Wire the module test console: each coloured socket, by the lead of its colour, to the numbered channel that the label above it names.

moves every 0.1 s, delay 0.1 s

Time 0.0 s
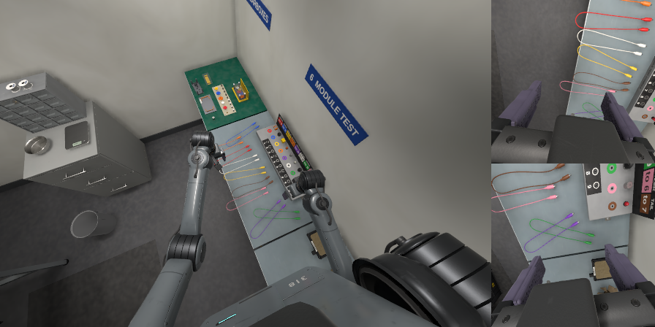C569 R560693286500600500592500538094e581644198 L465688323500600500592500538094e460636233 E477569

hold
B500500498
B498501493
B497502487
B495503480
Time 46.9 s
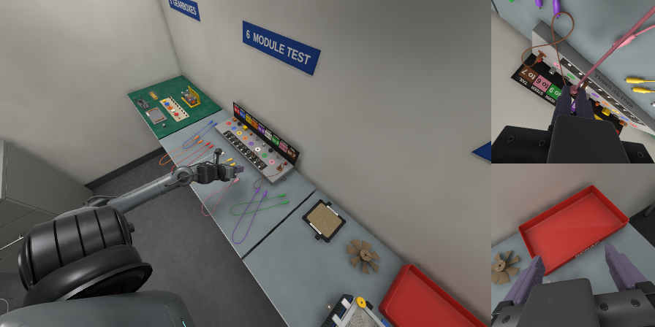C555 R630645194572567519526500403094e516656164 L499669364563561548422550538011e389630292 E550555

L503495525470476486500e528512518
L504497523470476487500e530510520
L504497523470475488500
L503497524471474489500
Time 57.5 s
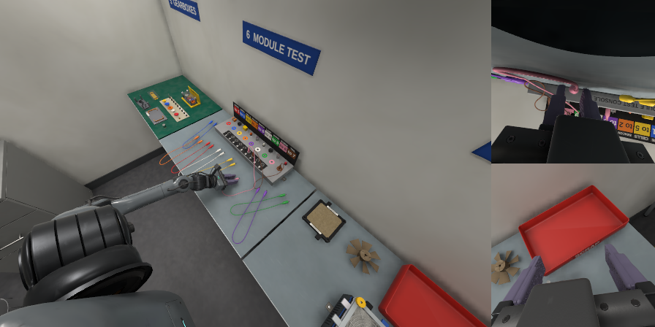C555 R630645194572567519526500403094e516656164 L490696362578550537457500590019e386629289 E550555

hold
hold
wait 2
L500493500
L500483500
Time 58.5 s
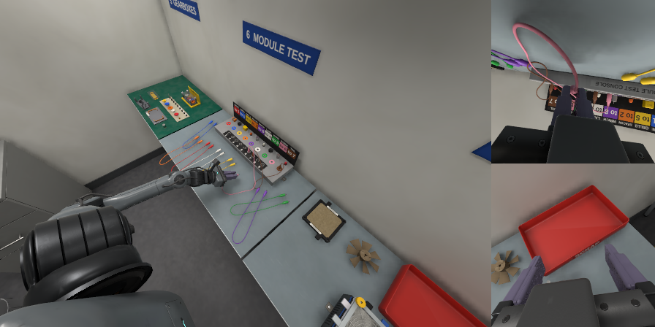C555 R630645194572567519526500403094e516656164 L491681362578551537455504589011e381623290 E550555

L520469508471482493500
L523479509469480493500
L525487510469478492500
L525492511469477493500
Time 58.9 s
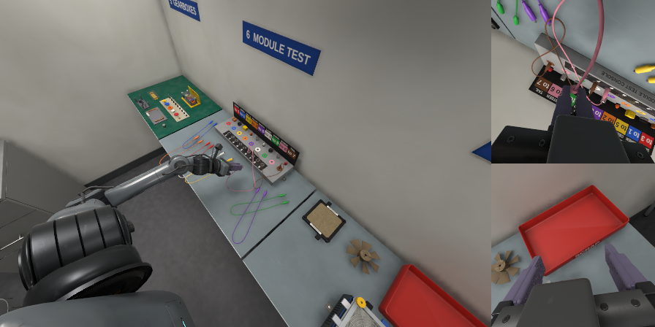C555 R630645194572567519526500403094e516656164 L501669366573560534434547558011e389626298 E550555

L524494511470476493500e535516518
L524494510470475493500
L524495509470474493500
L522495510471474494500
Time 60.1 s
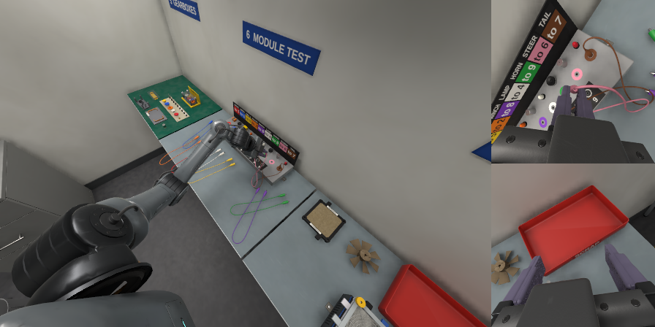C555 R630646194572567519526500403094e516656164 L530663380554581524476542413011e443633318 E550555

L520515510478468497500
L516523509479468497500
L510529506481470498500
L505532504484474499500
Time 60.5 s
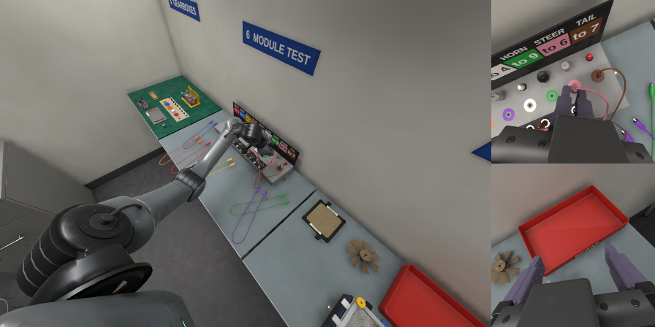C555 R630646194572567519526500403094e516656164 L539670384547586520522510403011e457631317 E550555

L501527502491485499500
L500519501498495500500
L500511500
L500506500
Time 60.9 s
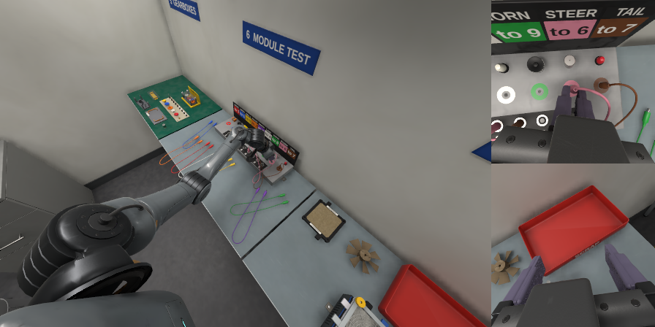C555 R630646194572567519526500403094e516656164 L540681384543588519540500409011e458632316 E550555

L500503500
hold
hold
hold
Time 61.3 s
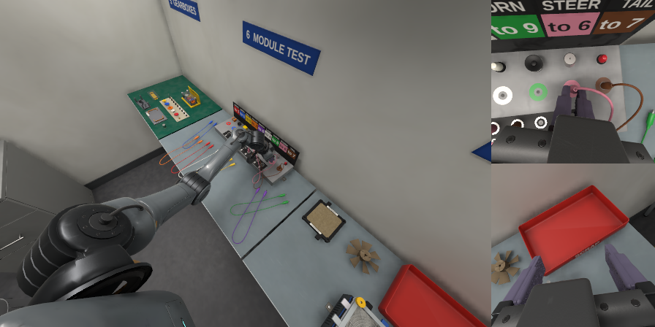C555 R630646194572567519526500403094e516656164 L540682384543588519540500408011e457632316 E550555

L500501501
L500503501
L500505500
L500505500
L500506499
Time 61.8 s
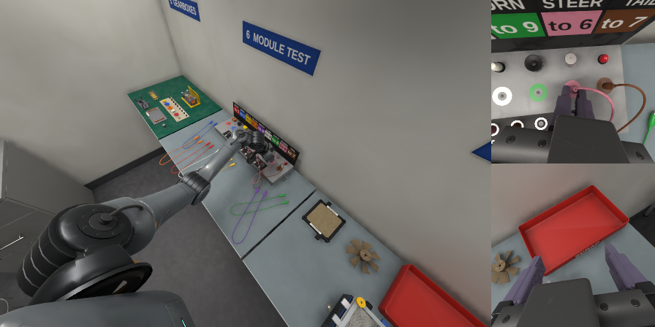C555 R630646194572567519526500403094e516656164 L540684385543588519540500408011e457633316 E550555

L499506499
L498506499
L498508498
L498509498
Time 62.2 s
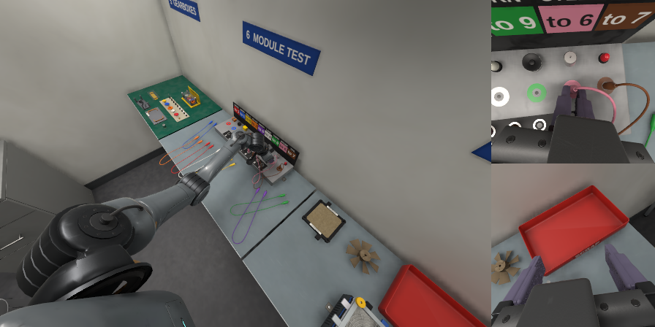C555 R630646194572567519526500403094e516656164 L540685384544588519540500408011e456633315 E550555

L497511497
L497513497
L496514496
L496516495499500502500
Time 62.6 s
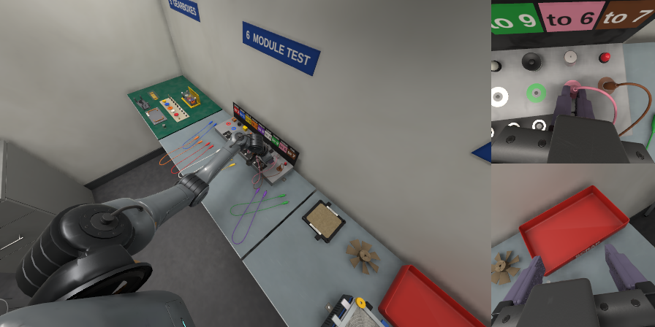C555 R630646194572567519526500403094e516656164 L540686384545587520540500408011e455634314 E550555

L495518495
L495517494
L499501498500500500500
hold
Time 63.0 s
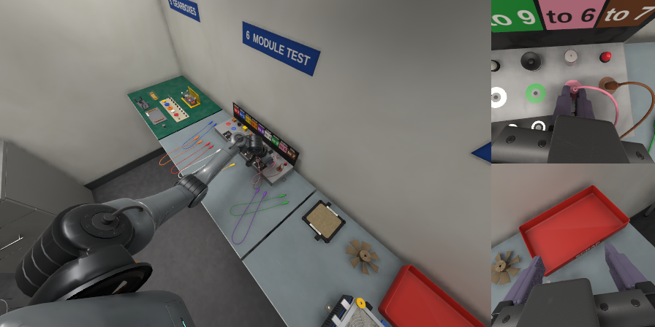C555 R630646194572567519526500403094e516656164 L539687384547586520540500408011e454635314 E550555

hold
hold
hold
hold
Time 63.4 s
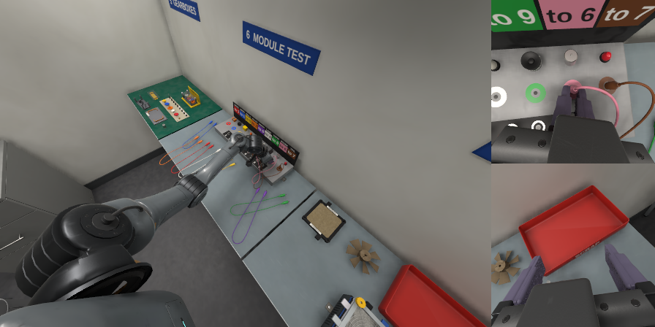C555 R630645194572567519526500403094e516656164 L539686384546586520540500408011e454635314 E550555

L500500500
L501499501
hold
hold
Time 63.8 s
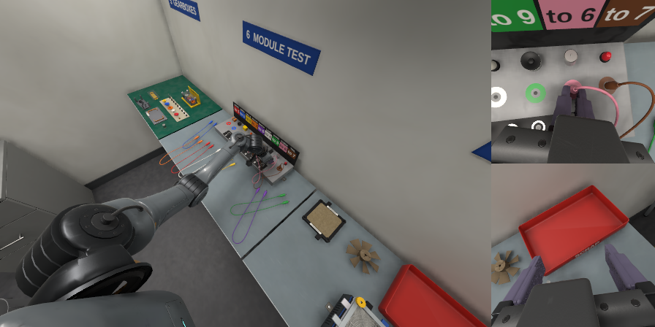C555 R630646194572567519526500403094e516656164 L540686385546587520540500408011e455634315 E550555

hold
hold
L501499501500500500514
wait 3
L501499500
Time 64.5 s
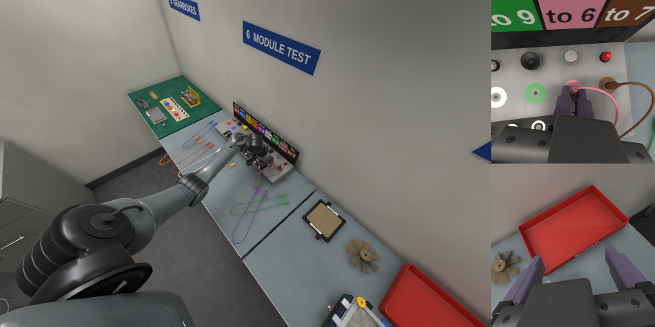C555 R630646194572567519526500403094e516656164 L540686385546587520540500408023e455634315 E550555

hold
hold
hold
hold
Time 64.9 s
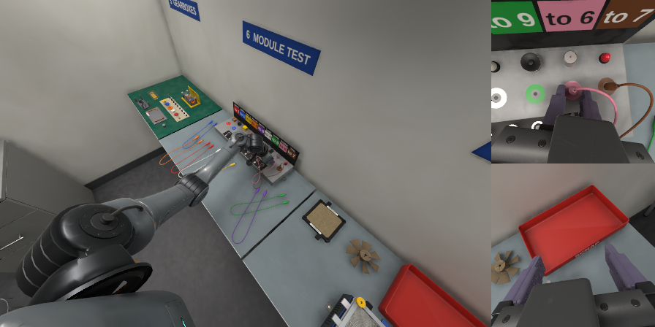C555 R630646194572567519526500403094e516656164 L540686385546587520540500408025e455634315 E550555

L498498500
L496494499
L493488498
L490482495501501500500
L486474490507508501500
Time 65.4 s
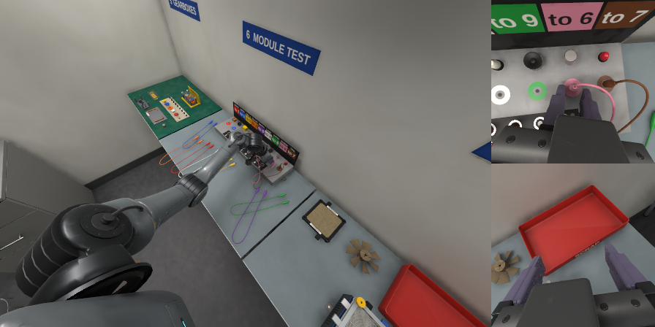C555 R630646194572567519526500403094e516656164 L538682384546587520540500408025e453635314 E550555

L482470485513516503500
L481474480519522506500
L484482477523527507500
L487491474525529508500
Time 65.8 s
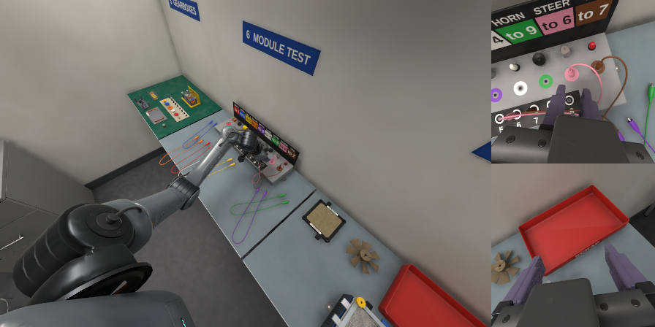C555 R630646194572567519526500403094e516656164 L530670377547584528515524404025e440638312 E550555

L489496473526528509500
L490499473526528511500
L491501474526527512500
L491502476526526512500
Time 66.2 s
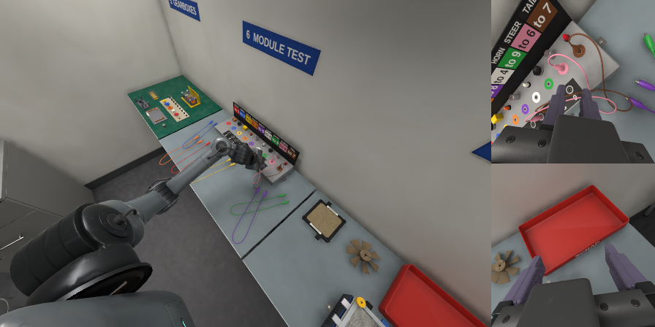C555 R630646194572567519526500403094e516656164 L525669365549578539470557424025e420636310 E550555

L491502476527526513500
L491503476527525515500
L492504476527524516500
L492504477527523516500
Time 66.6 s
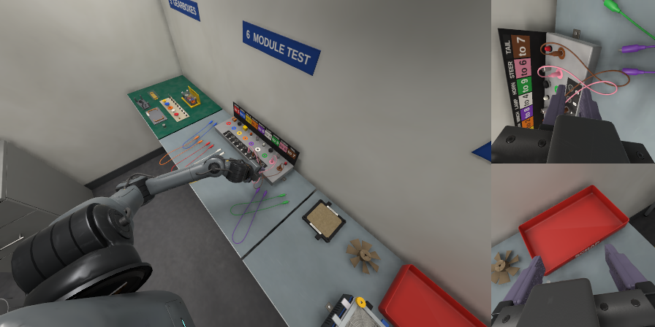C555 R630646194572567519526500403094e516656164 L521670353551569551431568476025e404625314 E550555

L491504477527522517500
L491504478526520517500
L492505480524518517500
L492508481523517517500e509508499
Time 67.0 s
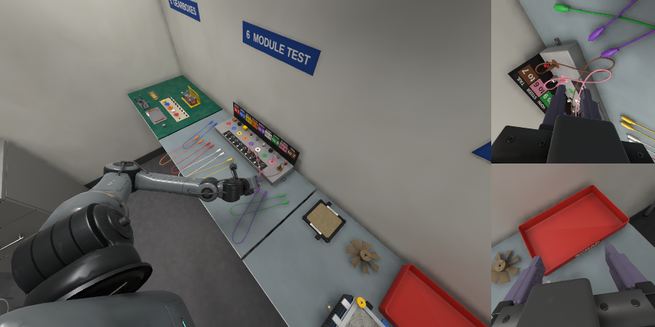C555 R630646194572567519526500403094e516656164 L517672344552562560417552519025e402617319 E550555

L491511481522515517500e513515496
L490515481522514517500
L491521485522513518500
L492526488520512517500
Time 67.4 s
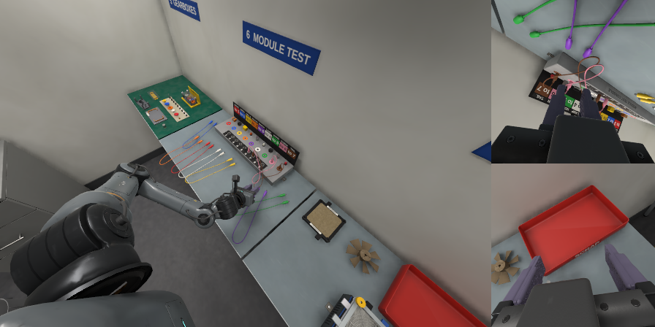C555 R630646194572567519526500403094e516656164 L513679335551553568416513553025e408625316 E550555

L495524492512507510500
L497518497
L498509500
hold
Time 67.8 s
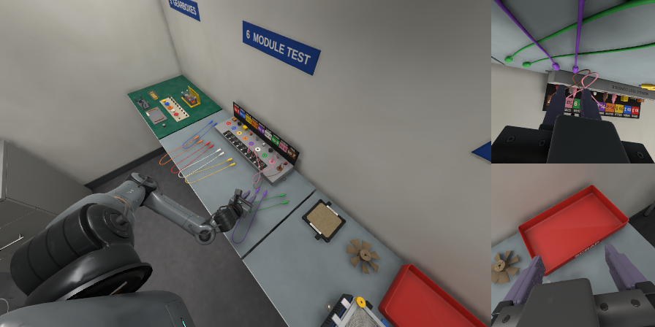C555 R630646194572567519526500403094e516656164 L511687333551550570419500559025e410630313 E550555

hold
L501500501
L503502504
L506505509500498500500
L512509517500496500500
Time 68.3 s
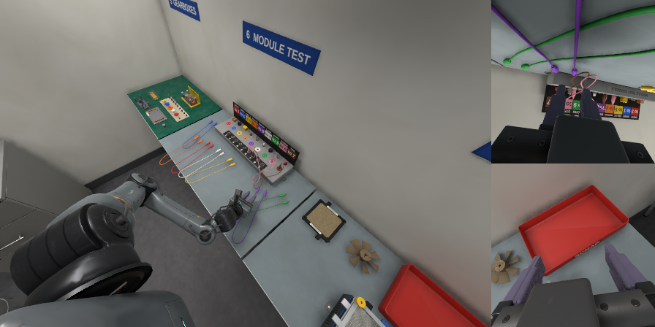C555 R630646194572567519526500403094e516656164 L512688334551550570419500559025e411630313 E550555

L517512522500495500500
L515513521500496500500
L511511516
L506510510500499500500
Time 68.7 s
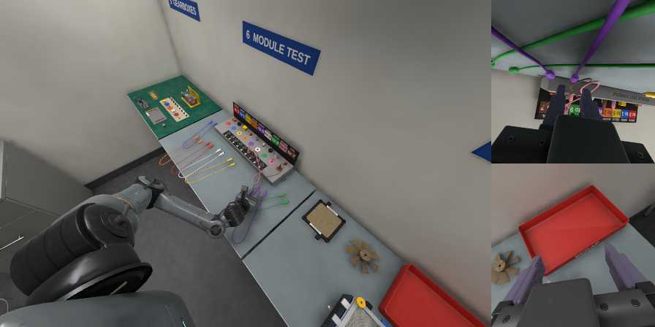C555 R630645194572567519526500403094e516656164 L518693343546550573415500553025e417633312 E550555

L504509506
L503506503
L501504502
hold
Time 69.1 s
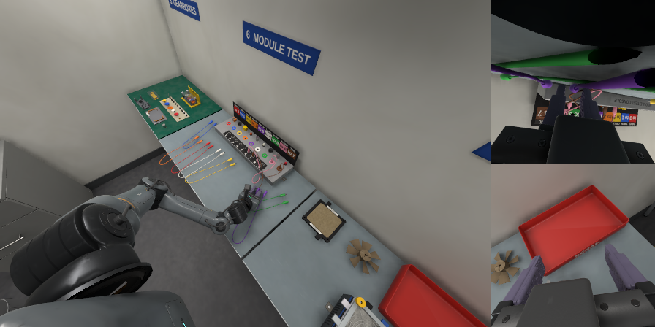C555 R630646194572567519526500403094e516656164 L520696345546550574415500553025e418634311 E550555

hold
L500500500
hold
L500500500500500500475
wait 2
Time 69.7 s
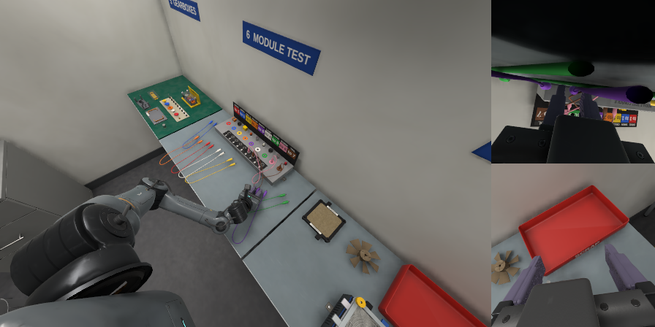C555 R630646194572567519526500403094e516656164 L520696346546550574415500553025e418634311 E550555

hold
hold
hold
hold
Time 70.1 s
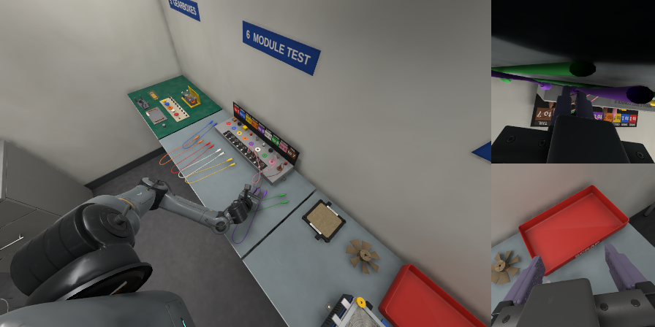C555 R630646194572567519526500403094e516656164 L520696345546550574415500553011e418634311 E550555

hold
hold
L499492498
L497482495
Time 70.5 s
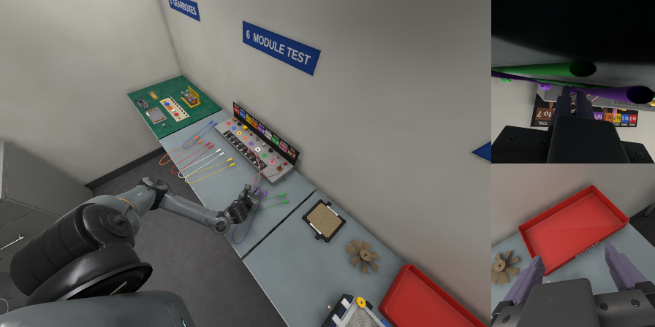C555 R630646194572567519526500403094e516656164 L520695345546550574415500553011e418634312 E550555

L494468491
L492457489498499498500
L492455495489493490500
L494461503480487481500
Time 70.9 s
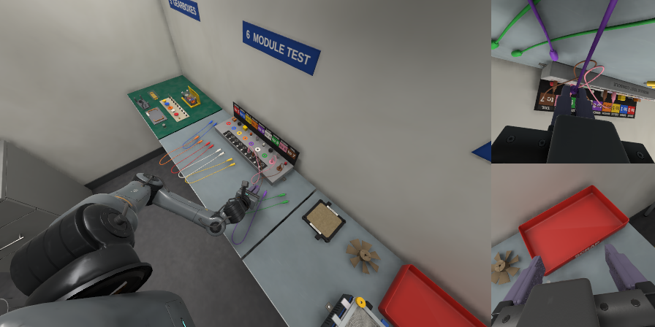C555 R630646194572567519526500403094e516656164 L516676342546554571412515546011e412628315 E550555

L497472510478485479500
L498482514480486482500e475482502
L499488516481486483500
L500492517480485483500
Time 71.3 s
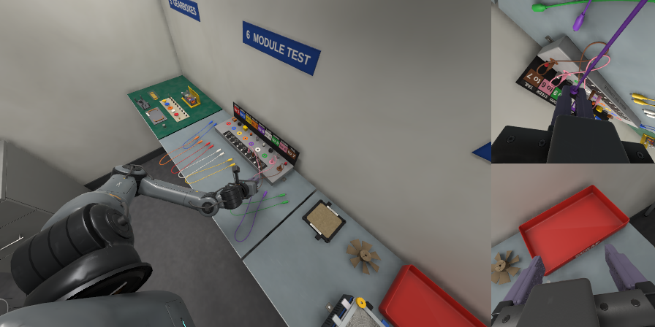C555 R630645194572567519526500403094e516656164 L516668348547561564414549516011e402621317 E550555

L500494518479485483500
L499495519478483484500
L499495521476480483500
L500495523475478483500
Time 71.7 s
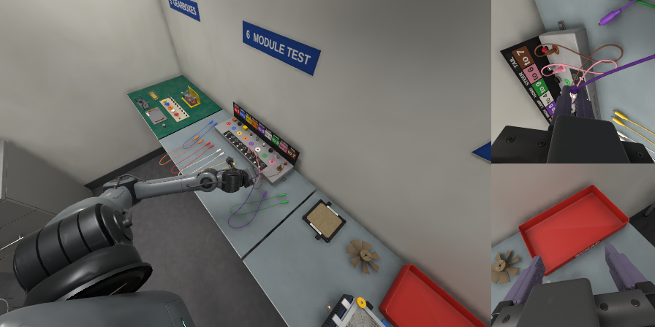C555 R629645194572567519526500403094e516656164 L516666356548568555428567480011e403632305 E550555

L499495525473476483500
L499494525473475484500
L499494525472474485500
L500495525472473486500e550501516
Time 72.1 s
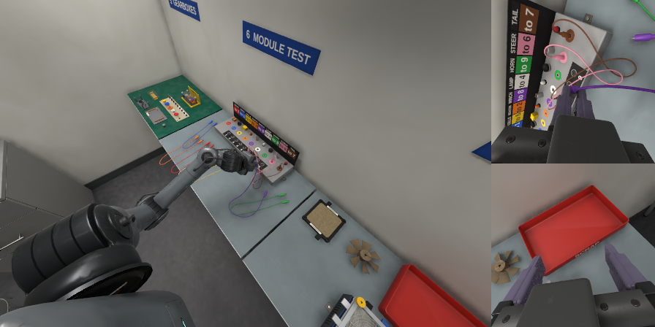C555 R630645194572567519526500403094e516656164 L515664368548578541468559426011e426645298 E550555

L501495526473472488500e527483535
L499497528473472489500e508471545
L497501530473471490500e499467545
L498508528473471491500e497467538
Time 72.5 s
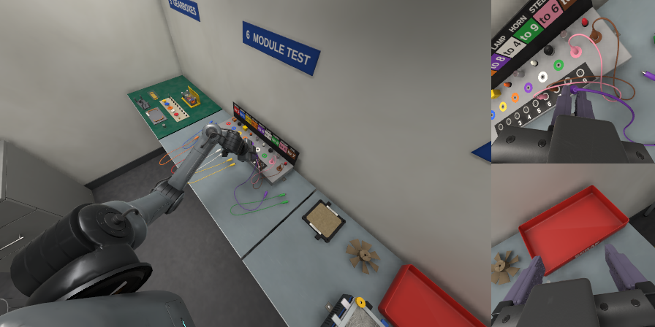C555 R630646194572567519526500403094e516656164 L515663378546584529507530405011e432635315 E550555

L499520522475471493500e497472529
L499528516480475495500e498481518
L500529508489486497500e499494505
L502525502
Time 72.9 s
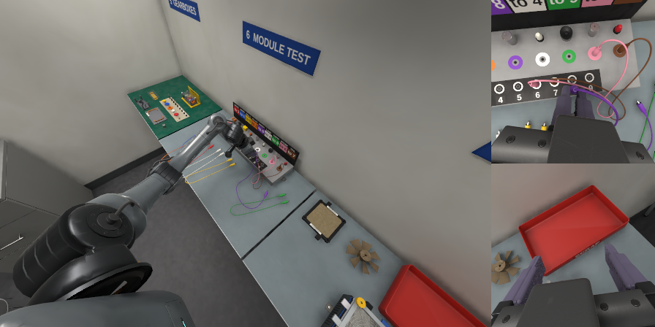C555 R630646194572567519526500403094e516656164 L515675386544588519541500409011e432627323 E550555

L503521500
L505516502
L508511504
L510507504
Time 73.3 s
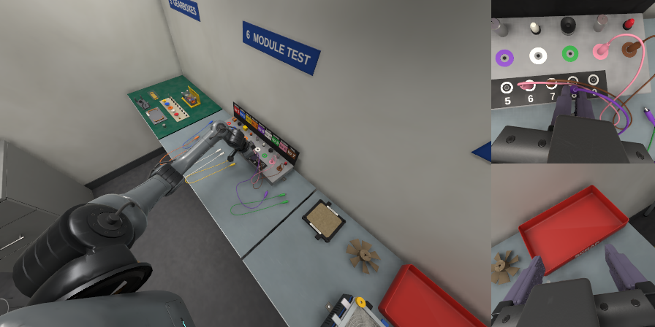C555 R630646194572567519526500403094e516656164 L518682387544588519540500409011e434628322 E550555

L508503503
L505501502
hold
hold
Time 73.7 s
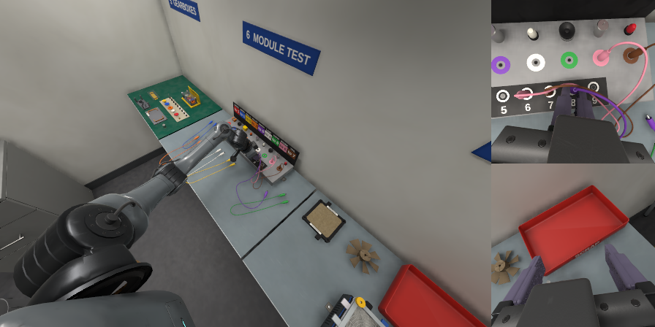C555 R630646194572567519526500403094e516656164 L520682388544588520541500409011e436628322 E550555

hold
L500501499
L500503499
L499505499
L499506499
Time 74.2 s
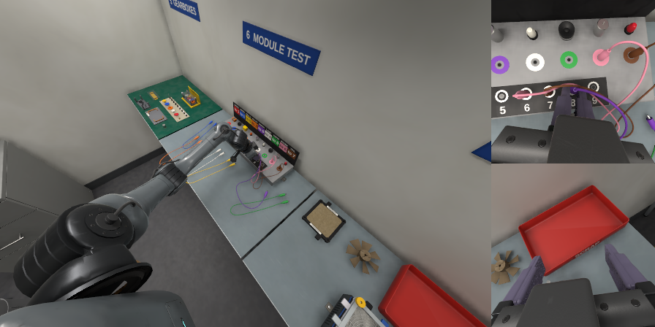C555 R630646194572567519526500403094e516656164 L520684387544588520540500409011e436628322 E550555

L500506500
L500505500
L500506499
L499507498
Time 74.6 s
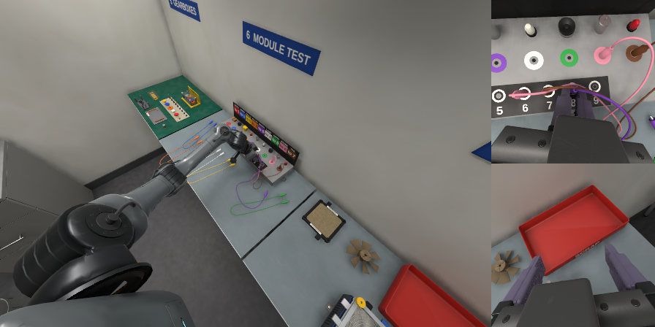C555 R630646194572567519526500403094e516656164 L520685387545587520540500409011e435629321 E550555

L498509498
L498510497
L498512497
L497514496
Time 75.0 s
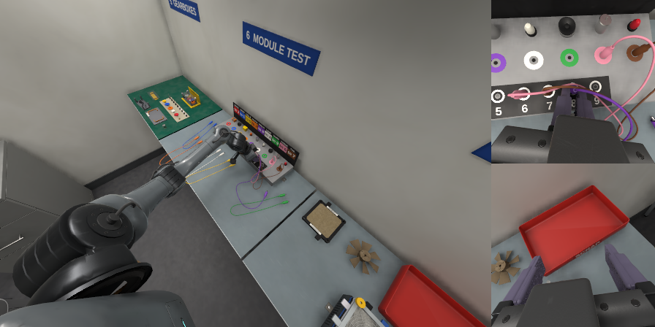C555 R630646194572567519526500403094e516656164 L519686387546587520540500409011e434629321 E550555

L497516495
L496518494
L496517494
L499501498499500501500
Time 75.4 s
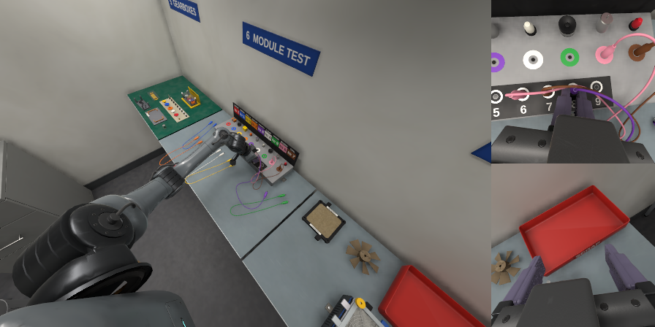C555 R630646194572567519526500403094e516656164 L519687387547586521541500409011e433630320 E550555

L499501497499500502500
hold
hold
hold
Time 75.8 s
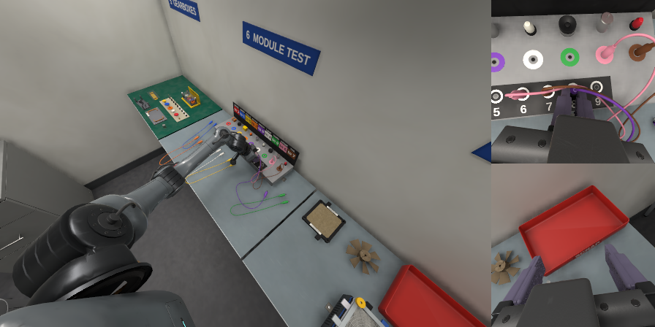C555 R630646194572567519526500403094e516656164 L520687388546586521541501409011e434630320 E550555

hold
L500500499498501502500
L501499500
hold
hold
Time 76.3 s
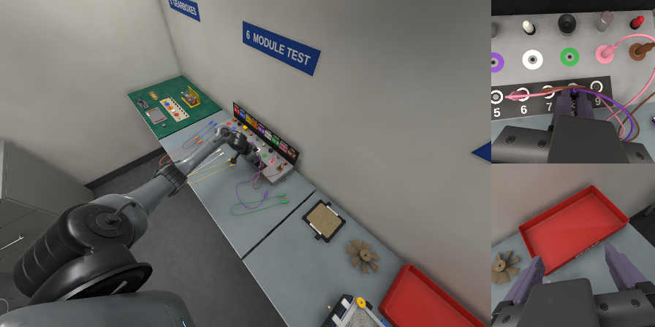C555 R630646194572567519526500403094e516656164 L520687388544588519540500408011e436629322 E550555

L500499499500500500514
hold
hold
hold
hold
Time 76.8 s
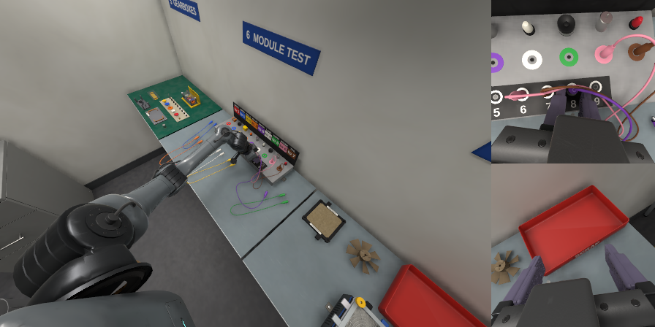C555 R630646194572567519526500403094e516656164 L520687387544588519540500408025e436629322 E550555

L500500501
hold
hold
hold
L499498499
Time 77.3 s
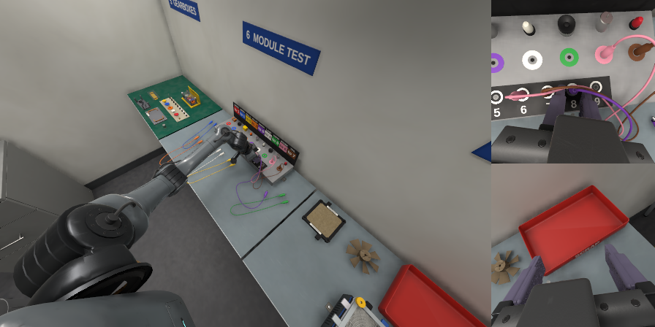C555 R630646194572567519526500403094e516656164 L520687388544588519540500408025e436629322 E550555

L497494498
L493488498
L490481495501501500500
L487472490507508501500
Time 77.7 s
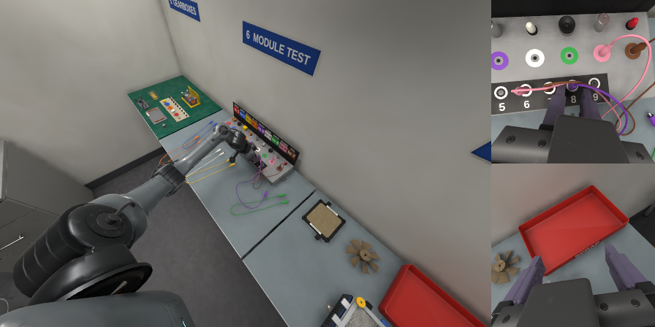C555 R630646194572567519526500403094e516656164 L516680386544587520538502408025e433628322 E550555

L485468483513515503500
L490473476518522505500
L497482470522527507500
L503491468524528508500
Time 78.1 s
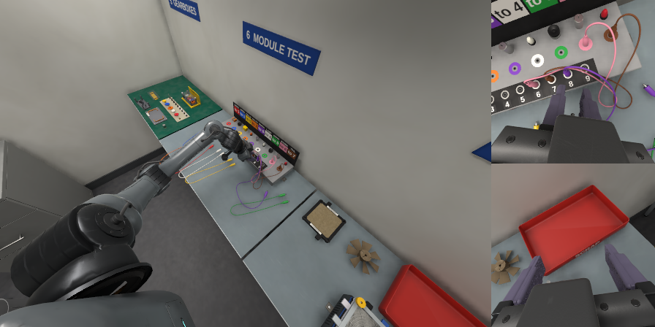C555 R630646194572567519526500403094e516656164 L513669375546584530503532405025e419627320 E550555

L506497468525528509500
L506499470526528510500
L506501471526527511500
L505502472526527512500
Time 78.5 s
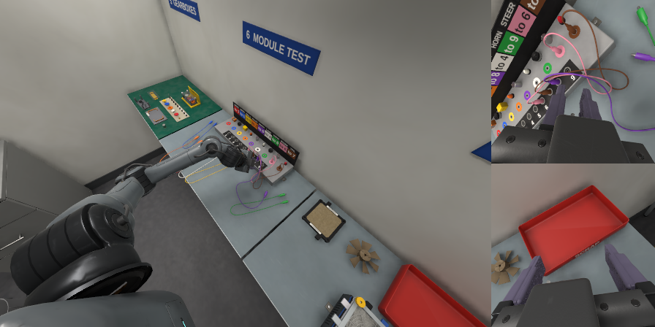C555 R630646194572567519526500403094e516656164 L515669363548578541465560427025e407624317 E550555

L506503473526526514500
L506503474527525515500
L506504474527524515500
L506504474525522516500
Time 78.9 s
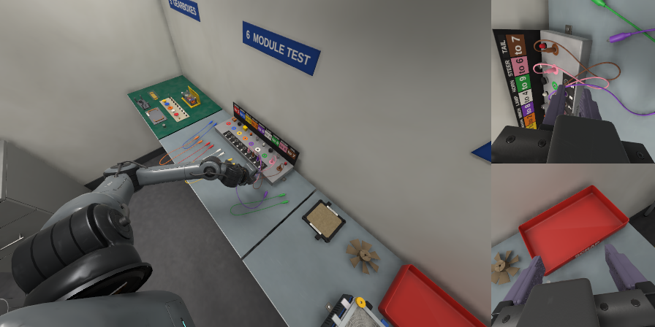C555 R630646194572567519526500403094e516656164 L518670351550570552431568474025e402618319 E550555

L506503476524520516500
L506503478523519515500
L504503479521517515500
L503504480520515515500
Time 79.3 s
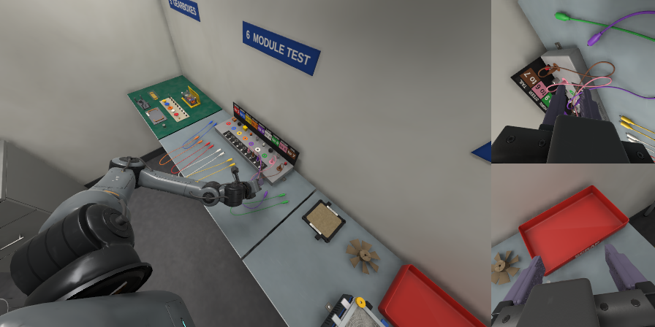C555 R630646194572567519526500403094e516656164 L520672340550561561415548522025e407617323 E550555

L504508479520514515500
L503511479520513516500
L502514480520512516500
L501522482520512517500
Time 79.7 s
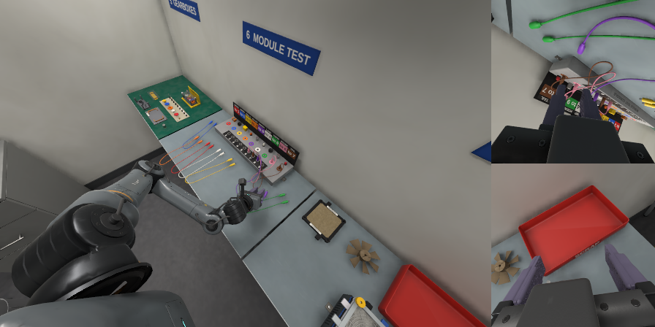C555 R630646194572567519526500403094e516656164 L521678330550554568414517549025e420626321 E550555

L499528486518511515500e513527476
L497525492510506509500e500520478
L496518496e497510487
L498508500501500500500
